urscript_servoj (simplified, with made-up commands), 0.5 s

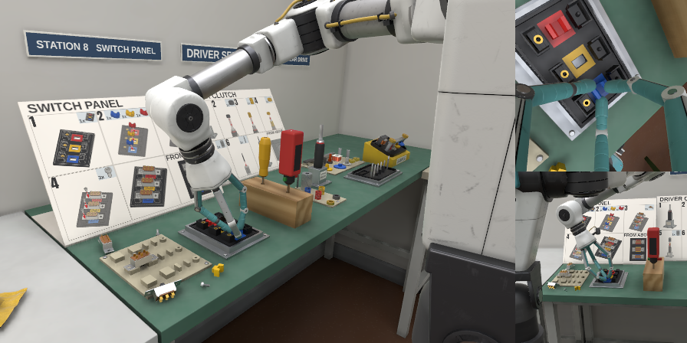R joints 93 31 -117 99 -98 90 49, 436 -204 32, -9 -44 -89, -93 -29 23, 12, tips 0 -14 199, 9 6 198, -11 7 199. Torso joints 375. Camera 32 340 377, 52 -80 -30, -83 -55 4
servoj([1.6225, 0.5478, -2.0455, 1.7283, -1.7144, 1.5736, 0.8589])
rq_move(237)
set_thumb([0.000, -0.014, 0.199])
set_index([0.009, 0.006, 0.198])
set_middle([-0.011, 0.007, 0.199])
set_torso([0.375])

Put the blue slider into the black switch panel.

rq_move(231)
set_thumb([0.000, -0.016, 0.199])
set_index([0.011, 0.007, 0.198])
set_middle([-0.012, 0.008, 0.199])
